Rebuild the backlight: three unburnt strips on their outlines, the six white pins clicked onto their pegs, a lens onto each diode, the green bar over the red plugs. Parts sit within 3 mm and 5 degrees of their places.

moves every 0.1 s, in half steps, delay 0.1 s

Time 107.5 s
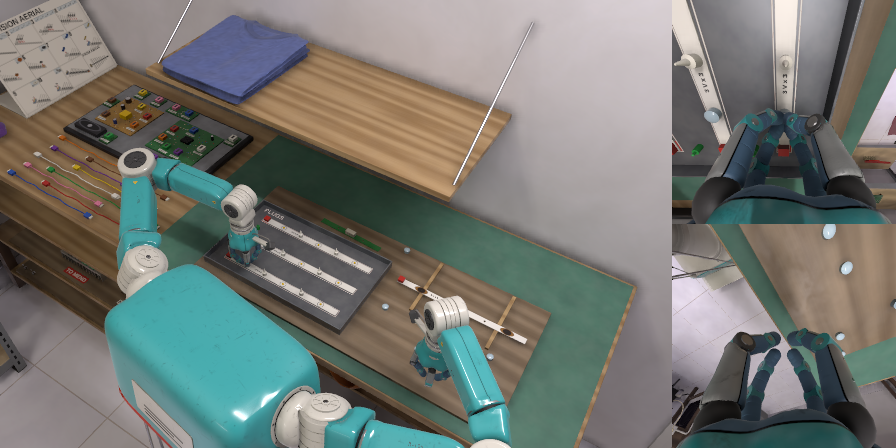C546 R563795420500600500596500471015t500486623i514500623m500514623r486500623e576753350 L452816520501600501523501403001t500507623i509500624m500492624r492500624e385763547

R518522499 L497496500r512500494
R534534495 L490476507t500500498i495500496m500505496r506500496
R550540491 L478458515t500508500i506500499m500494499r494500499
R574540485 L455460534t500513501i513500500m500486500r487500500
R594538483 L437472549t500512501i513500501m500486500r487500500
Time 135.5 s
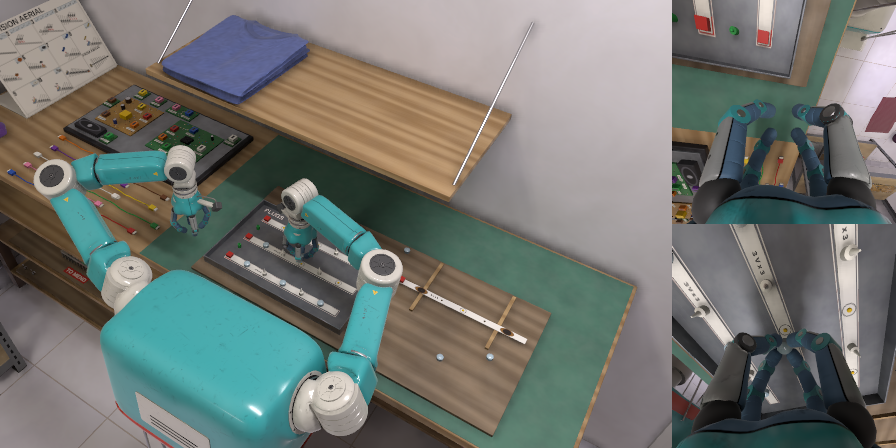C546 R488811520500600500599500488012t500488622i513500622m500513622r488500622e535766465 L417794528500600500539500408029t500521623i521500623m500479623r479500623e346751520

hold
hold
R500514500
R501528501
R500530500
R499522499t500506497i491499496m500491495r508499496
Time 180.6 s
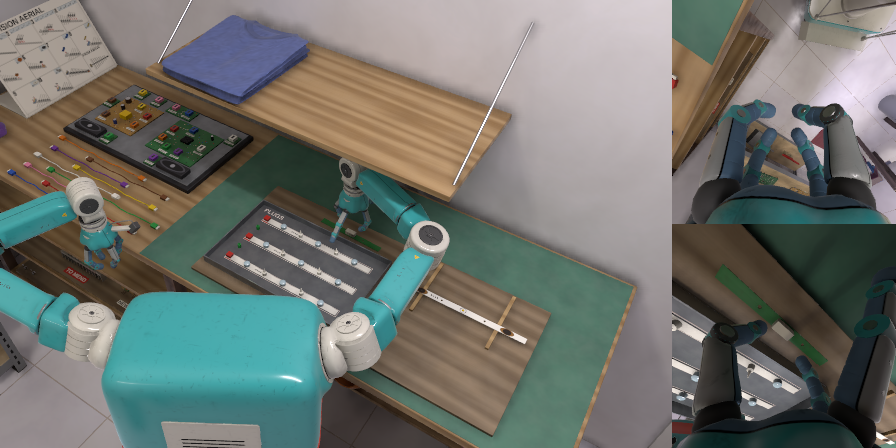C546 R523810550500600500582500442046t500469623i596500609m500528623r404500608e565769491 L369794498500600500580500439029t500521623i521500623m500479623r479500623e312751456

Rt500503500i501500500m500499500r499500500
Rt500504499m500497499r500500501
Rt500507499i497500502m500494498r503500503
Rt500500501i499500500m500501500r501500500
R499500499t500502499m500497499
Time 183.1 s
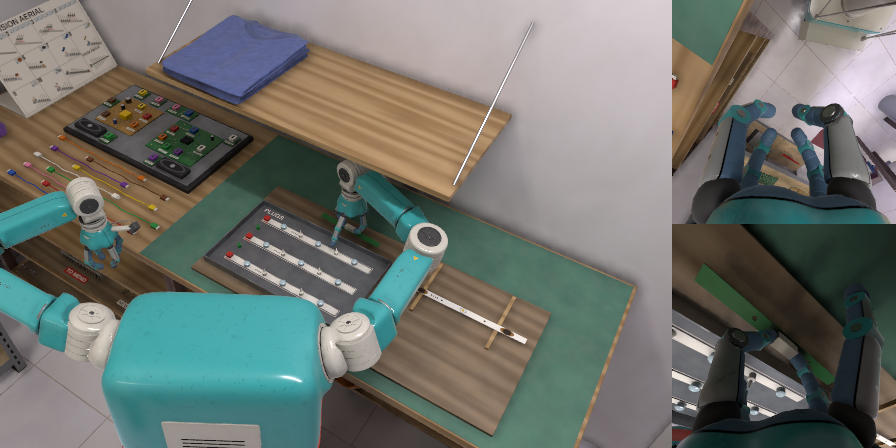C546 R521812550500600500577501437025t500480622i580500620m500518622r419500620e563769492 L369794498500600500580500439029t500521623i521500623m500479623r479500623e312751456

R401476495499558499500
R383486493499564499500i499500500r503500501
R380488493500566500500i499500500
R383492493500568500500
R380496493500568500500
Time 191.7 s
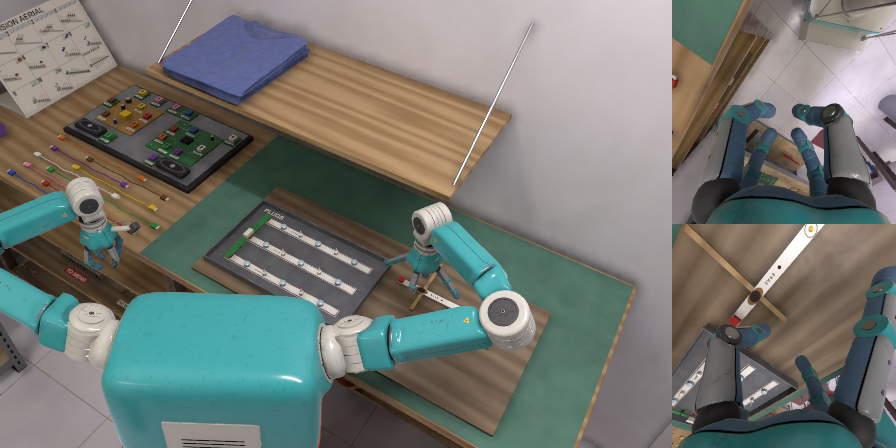C546 R563795484500600500446500416043t500472623i596500609m500528623r405500610e592741418 L369794498500600500579500439029t500521623i521500623m500479623r479500623e312751456

hold
hold
hold
hold
hold
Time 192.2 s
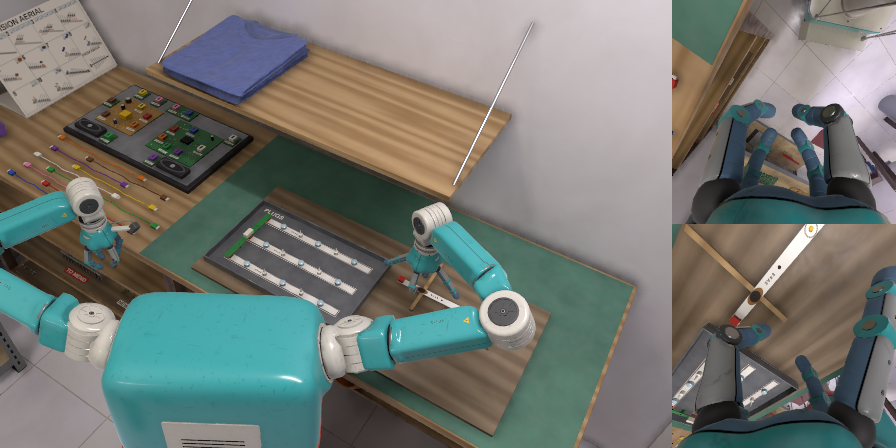C546 R563795484500600500446500416043t500472623i596500609m500528623r405500610e592741418 L369794498500600500579500439029t500521623i521500623m500479623r479500623e312751456

done
